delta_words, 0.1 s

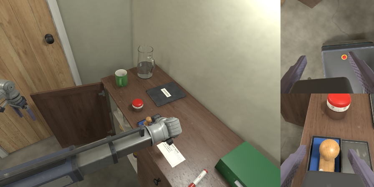R 40 716 539, -35 71 61, 87 0 50, 80. L -663 786 635, 0 100 0, 97 0 -26, 80. Camera 1567, 0 69 73, 100 0 0

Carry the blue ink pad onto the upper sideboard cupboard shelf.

R down 2 tipnear 1 L right 0
